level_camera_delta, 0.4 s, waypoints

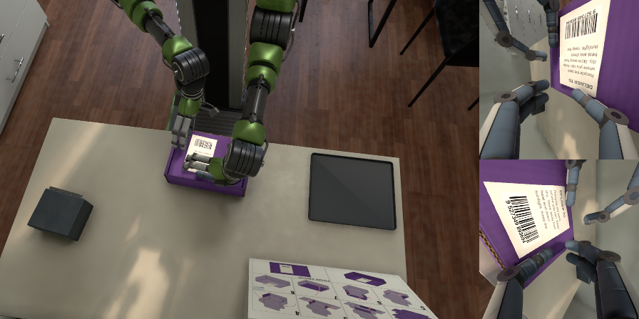R -145 929 444, -23 64 -74, -19 -77 -61, 19, tips 0 -18 145, 12 18 146, -12 18 147. L -107 922 362, -77 58 27, 55 81 -20, 34, tips 0 28 146, 12 -23 147, -12 -23 146. Base. Camera 1034, 2 92 39, 100 -2 0

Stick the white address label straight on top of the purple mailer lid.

R499509500500500500526t500474504i500500500m500500500 L501478492500500500504t500503501i500501500m500501500 B500500500
